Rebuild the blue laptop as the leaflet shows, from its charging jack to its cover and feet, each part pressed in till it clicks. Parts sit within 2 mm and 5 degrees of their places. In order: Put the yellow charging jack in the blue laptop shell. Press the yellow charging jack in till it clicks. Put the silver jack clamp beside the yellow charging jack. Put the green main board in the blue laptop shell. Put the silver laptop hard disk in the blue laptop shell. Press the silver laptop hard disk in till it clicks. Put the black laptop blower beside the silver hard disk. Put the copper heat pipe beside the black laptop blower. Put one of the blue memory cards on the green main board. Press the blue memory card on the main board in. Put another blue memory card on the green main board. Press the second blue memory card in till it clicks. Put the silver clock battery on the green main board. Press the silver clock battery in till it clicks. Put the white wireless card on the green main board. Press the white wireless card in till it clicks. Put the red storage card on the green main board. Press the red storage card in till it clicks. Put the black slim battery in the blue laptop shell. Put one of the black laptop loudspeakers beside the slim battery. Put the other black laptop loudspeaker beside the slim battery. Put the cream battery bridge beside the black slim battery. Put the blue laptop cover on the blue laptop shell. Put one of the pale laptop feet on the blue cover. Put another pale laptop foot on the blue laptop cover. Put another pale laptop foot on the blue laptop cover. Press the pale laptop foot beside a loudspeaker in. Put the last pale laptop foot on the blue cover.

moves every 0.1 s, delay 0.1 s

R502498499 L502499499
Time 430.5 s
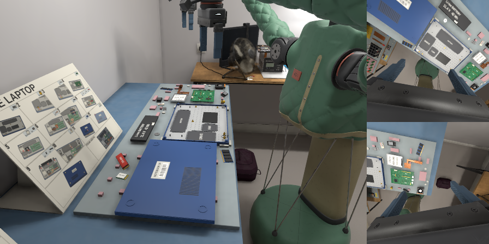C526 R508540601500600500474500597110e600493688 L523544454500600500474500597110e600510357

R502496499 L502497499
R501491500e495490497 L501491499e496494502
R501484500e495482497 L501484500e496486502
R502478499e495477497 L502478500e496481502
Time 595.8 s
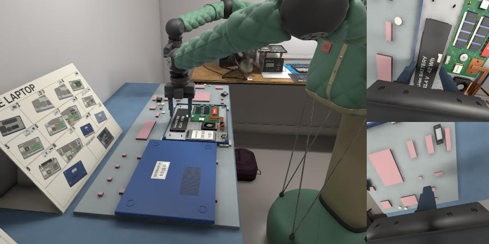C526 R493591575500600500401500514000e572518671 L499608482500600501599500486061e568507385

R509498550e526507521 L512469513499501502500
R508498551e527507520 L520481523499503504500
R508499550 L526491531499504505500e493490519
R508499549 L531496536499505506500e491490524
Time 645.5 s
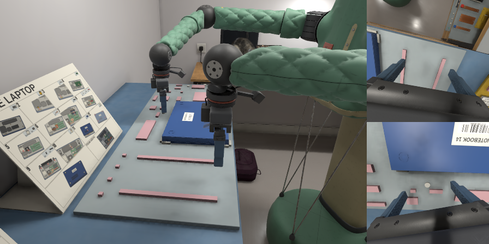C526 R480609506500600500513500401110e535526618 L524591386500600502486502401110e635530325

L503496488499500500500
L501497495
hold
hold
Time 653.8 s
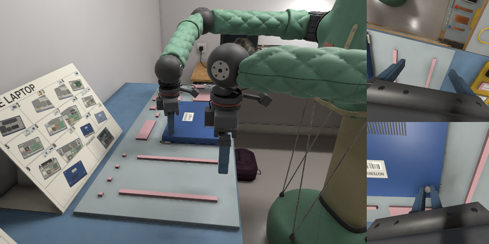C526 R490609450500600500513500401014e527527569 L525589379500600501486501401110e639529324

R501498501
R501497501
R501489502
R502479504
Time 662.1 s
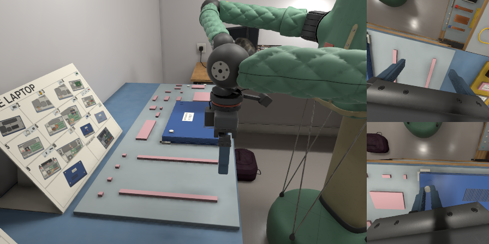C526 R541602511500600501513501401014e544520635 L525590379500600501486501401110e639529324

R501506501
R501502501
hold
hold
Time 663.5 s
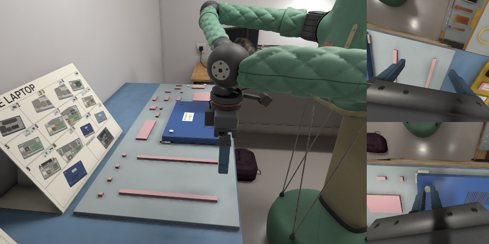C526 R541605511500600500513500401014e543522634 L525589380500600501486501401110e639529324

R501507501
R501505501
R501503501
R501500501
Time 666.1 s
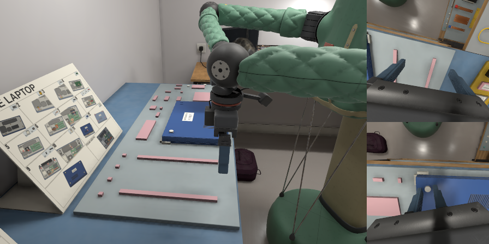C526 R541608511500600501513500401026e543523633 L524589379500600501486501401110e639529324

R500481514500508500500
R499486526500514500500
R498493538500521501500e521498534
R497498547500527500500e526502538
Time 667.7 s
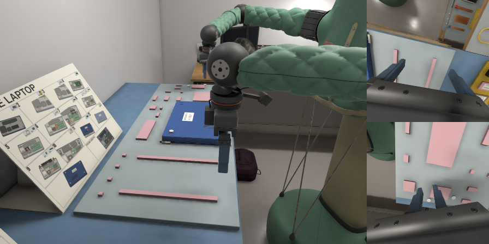C526 R534600583500600499402500478026e599529691 L524589380500600500486500401110e638529324

R498506535500520500500
R498512525500515500500
R500516513501508500500
R500516505501503500500
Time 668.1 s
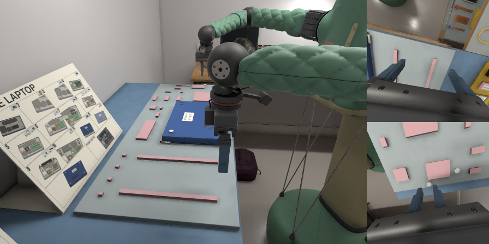C526 R533603599500600499400500510026e612533697 L525589380500600500486500401110e638529324

R500512502
R501506501
R502502500500500501500
hold
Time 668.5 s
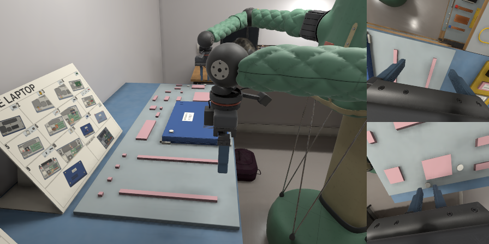C526 R532609601501600500401501513026e612534697 L524589380500600500486500401110e638529324

hold
hold
hold
hold
R500499499
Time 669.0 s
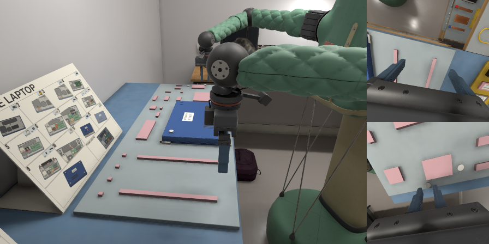C526 R532610601500600500401500513026e613534697 L524589380500600500486500401110e638529324

R501498498
R501498498
hold
hold
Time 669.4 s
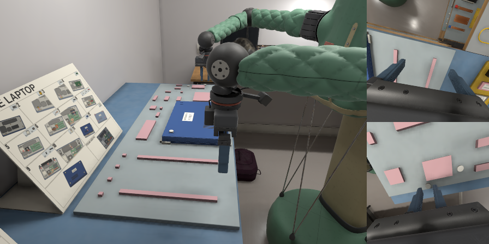C526 R532609600500600500401500513026e612534697 L524589380500600500486500401110e638529324

hold
R501507500
R501514500
R501514500
R501509500
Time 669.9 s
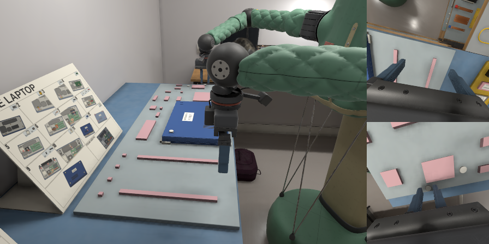C526 R532614600500600500401500513026e611535697 L524589380500600500486500401110e638529324

R501504500
hold
hold
R502499499500500500474
hold
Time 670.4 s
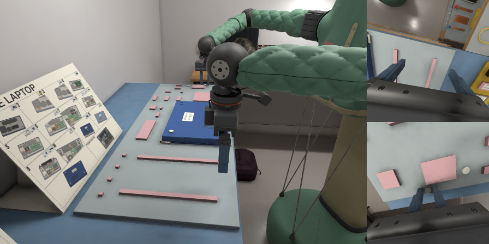C526 R532616600500600500401500513026e611535697 L524589380500600500486500401110e638529324

R501499500
hold
R501497500
R501488500
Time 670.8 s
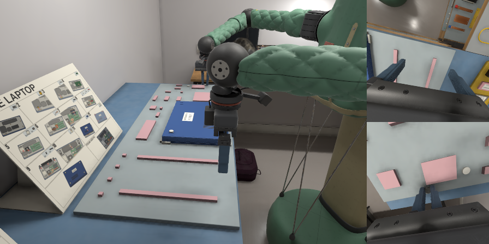C526 R532616600500600500401500513014e611535697 L524589380500600500486500401110e638529324

R501477499
R499468497e494491497 Le495501502
R497465492
R493472481
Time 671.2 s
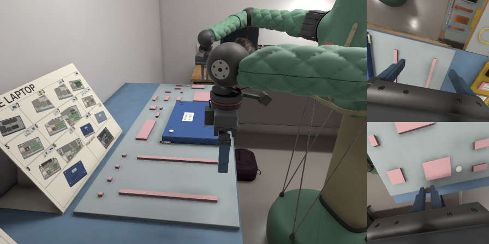C526 R532605599500600500401500513014e612533697 L525589380500600500486500401110e638529324

R489483470
R484491460
R482496454e447486472
R481498451e445485467
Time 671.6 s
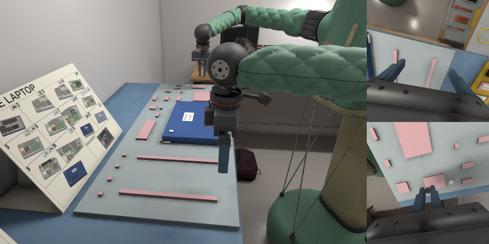C526 R526599585500600500401500513014e599529691 L524589380500600500486500401110e638529324

R482497451e447487464
R482497452
R481497452
R481498451
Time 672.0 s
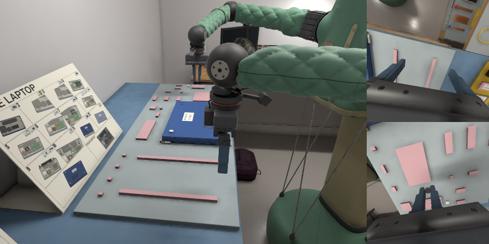C526 R518599563500600500401500513014e578524677 L524589380500600500486500401110e638529324

R481499453e456494457
R482499454e459495456
R482498453e461498455
R482498453e463499453
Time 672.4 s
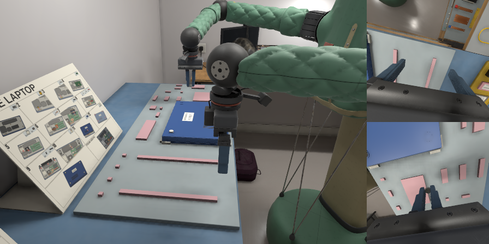C526 R510599545500600500401500513014e560520659 L524589380500600500486500401110e639529324

R481497454e466500453
R483499458e470501455
R486502465e476503462
R491508477e483508473
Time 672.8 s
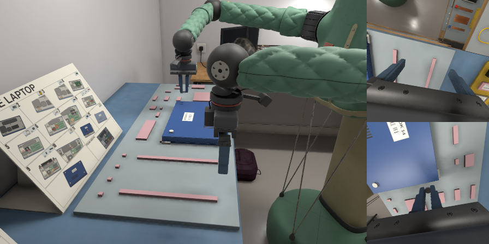C526 R502599522500600501401500513014e547519640 L524589379500600501486501401110e639529324

R495513487e488510481
R498513496
R500508500
R501505501
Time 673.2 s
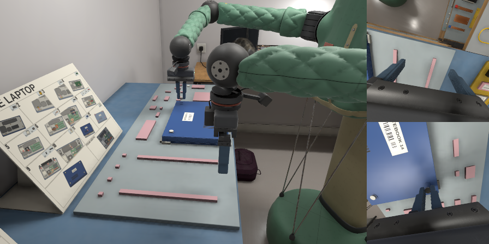C526 R499604516500600500401500513014e542521633 L524589380500600500486501401110e639529324

R501502501
R501500501
hold
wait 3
R501499503
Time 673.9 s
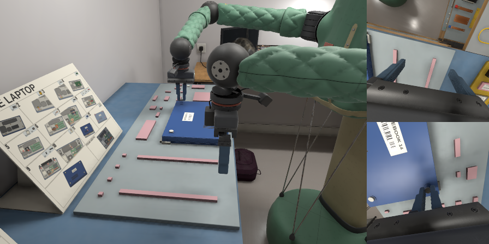C526 R499605516500600500401500513014e542522633 L525589379500600501486501401110e639529324

hold
hold
hold
R501502501
R501505501
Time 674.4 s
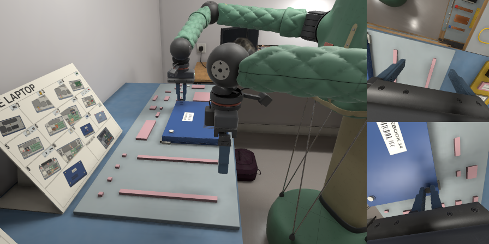C526 R500605517500600500401500513014e542522633 L525589380500600501486501401110e639529324

R501506501
R501505501
R501503501
hold
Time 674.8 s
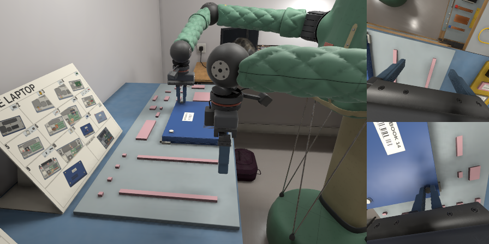C526 R500608517500600500401500513014e542524633 L524589379500600501486501401110e639529324

hold
R501502501
R501504501
R501507501
R501509501
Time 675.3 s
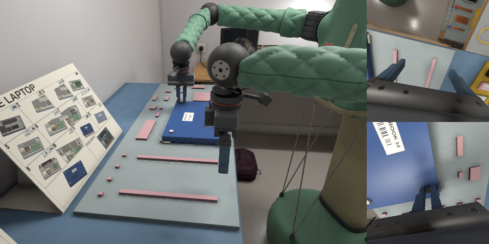C526 R500609517500600500401500513014e542524633 L525589380500600501486501401110e639529324

hold
hold
R501507502
R501504502
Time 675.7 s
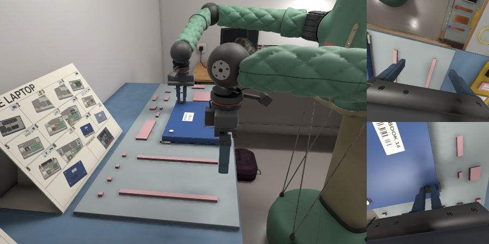C526 R500609516500600500401500513014e542524632 L525589380500600501486501401110e638529324

R501501502
R501498502
Re497499494
hold
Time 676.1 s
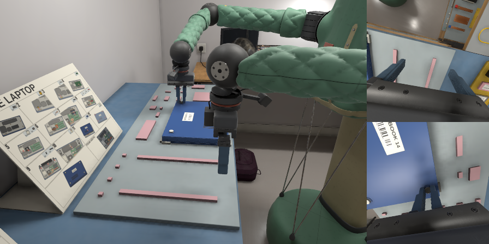C526 R499608517500600500401500513014e542525633 L524590379500600501486501401110e638529324

hold
hold
R501499501500500500510
R501499501500500500505
hold
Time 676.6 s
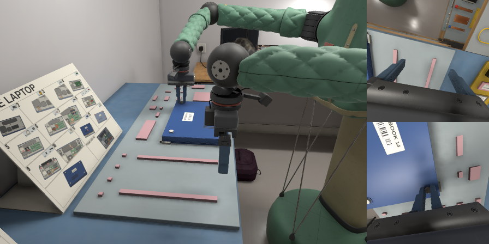C526 R500608517500600500401500513014e542523633 L525589379500600501486501401110e639529324

hold
R501498501
R501495501
R501493501
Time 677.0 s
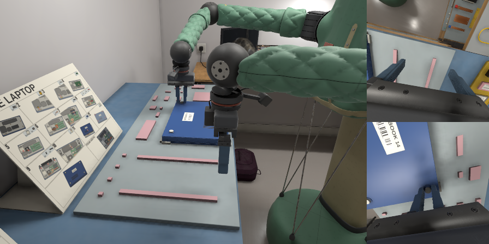C526 R500608517500600500401500513019e542523633 L524589379500600501486501401110e639529324

R501495501
hold
hold
R501499501500500500481
hold
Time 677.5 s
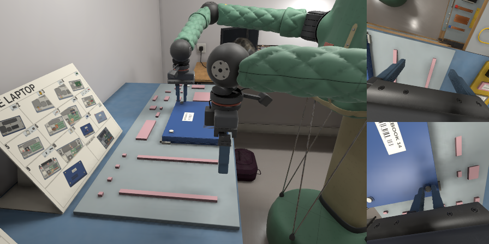C526 R500607517500600500401500513019e542523633 L525589379500600501486501401110e639529324

hold
hold
hold
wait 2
R501501501
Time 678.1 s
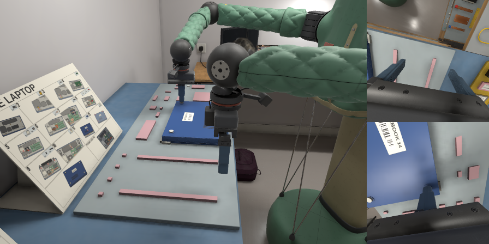C526 R500607517500600500401500513000e542523633 L525589379500600501486501401110e639529324

R501502501
hold
R501500501
hold
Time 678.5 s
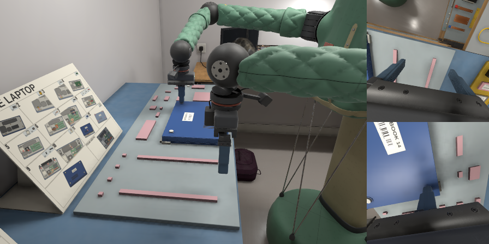C526 R500608517500600500401500513000e542523633 L524589379500600501486501401110e639529324

hold
R501502501
R501504501
R501506501
R501508501
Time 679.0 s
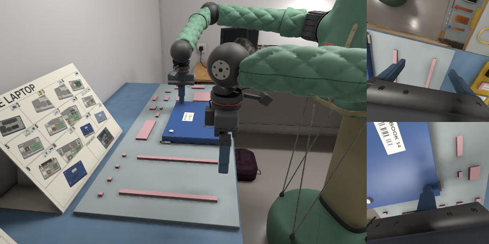C526 R500608517500600500401500513000e542523633 L525589380500600501486501401110e639529324

R501509501
hold
R501506502
R501504502
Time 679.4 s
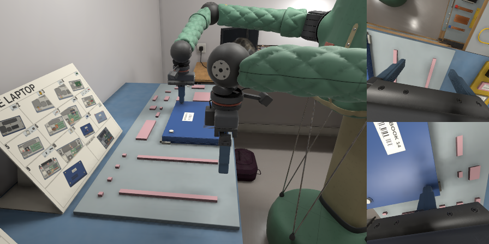C526 R500608517500600501401500513000e542524632 L525589380500600501486501401110e638529324

R501502501
R501500501
hold
hold
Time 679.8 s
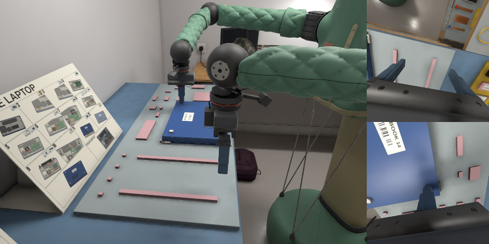C526 R500608517500600501401500513000e542524633 L524589380500600501486501401110e638529324

R501502501
R501505501
R501508501
R501511501
R501512502
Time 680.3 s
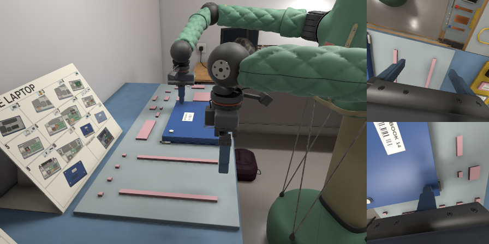C526 R500608517500600500401500513000e542524633 L525589379500600501486501401110e639529324

hold
R501508502
R501505502
R501502501e498502497
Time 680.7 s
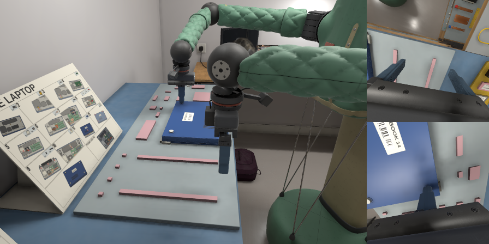C526 R500608517500600501401500513000e542524632 L525589379500600501486501401110e638529324

R501500501e498501497
Re498500496
hold
hold
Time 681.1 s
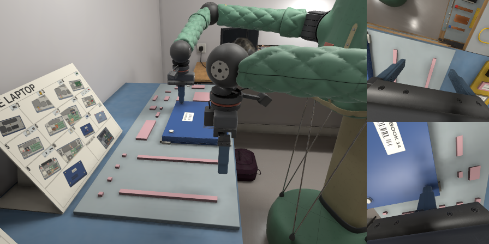C526 R500608517500600500401500513000e542523632 L524589380500600501486501401110e638529324

hold
R501497502500500500526
R501494502
R501492502
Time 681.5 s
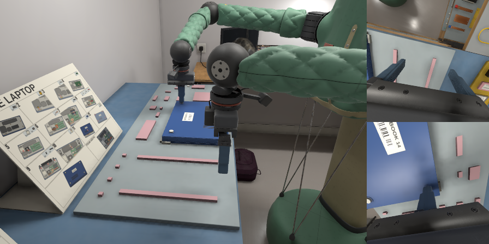C526 R500608517500600501401500513002e542523633 L524589379500600501486501401110e639529324

R501492503
R501494503
hold
hold
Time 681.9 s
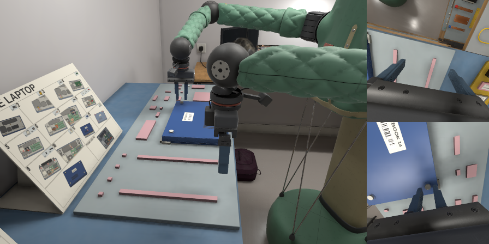C526 R500605517500600501401500513026e543522634 L525589379500600501486501401110e639529324

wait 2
R501503500
R501506499
R501507500
R500505501
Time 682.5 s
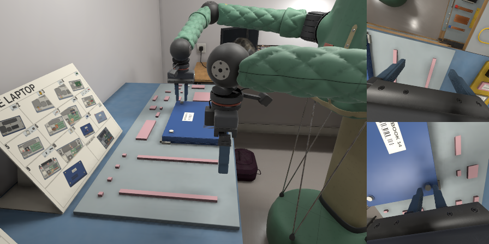C526 R500606517500600500401500513026e542523633 L525589379500600501486501401110e639529324

R500503501
hold
hold
hold
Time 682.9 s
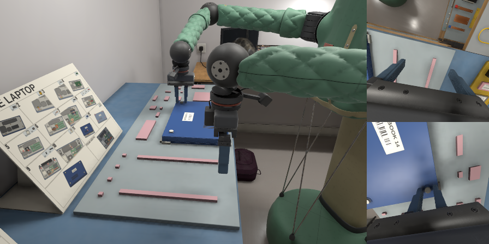C526 R499608517500600500401500513026e542524633 L525589380500600501486501401110e639529324

R501499502499500500474
hold
R501499501
hold
hold
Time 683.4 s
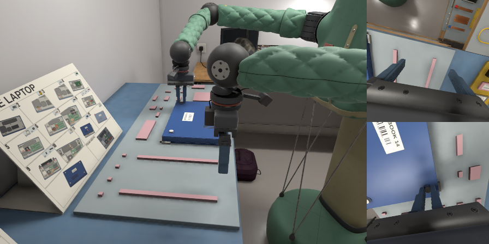C526 R499609517500600500401500513014e542524633 L525589380500600501486501401110e639529324

hold
R501498502
R501497501
R501497500
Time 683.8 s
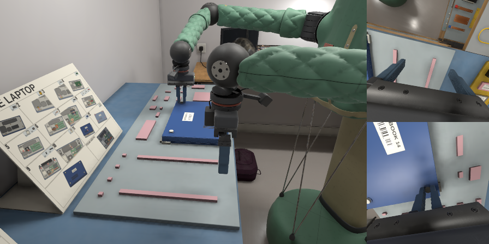C526 R500608517500600499401500513014e542524633 L525589379500600501486501401110e639529324

R501498500
R501499500
R501500500
hold
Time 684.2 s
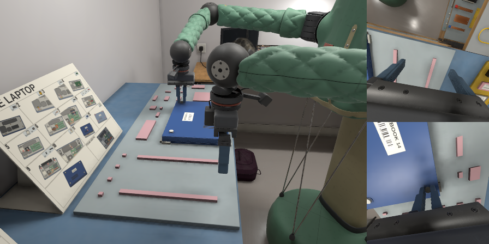C526 R500608516500600500401500513014e542524633 L524589380500600501486501401110e639529324

R501500501
hold
hold
hold
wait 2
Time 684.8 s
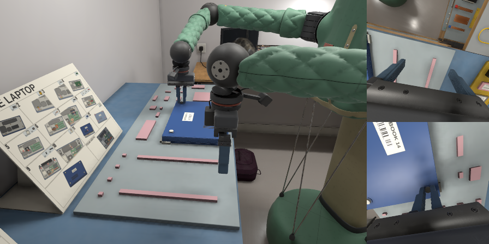C526 R500609516500600500401500513014e542524633 L525589380500600501486501401110e639529324

R501499500
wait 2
R501501500
R501504500
R501506500
R501507500500500500500
R501508500
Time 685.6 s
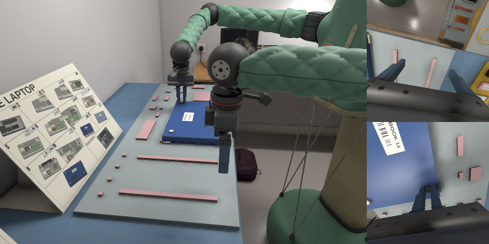C526 R500609516500600500401500513014e542524632 L525589380500600501486501401110e639529324

hold
R501505500
R501502500
R501500499
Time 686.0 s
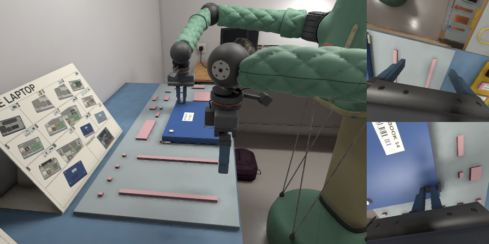C526 R500609517500600501401500513014e542525632 L525589380500600501486501401110e638529324

R501498499
R501497499
hold
hold
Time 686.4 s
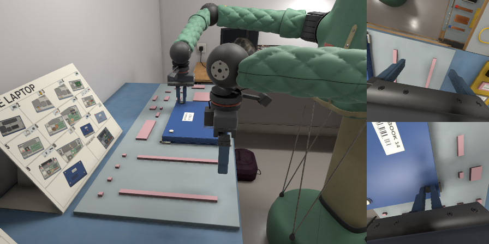C526 R500609517501600501401501513014e542525632 L524589380500600501486501401110e639529324

R501497499499500501512
hold
hold
hold
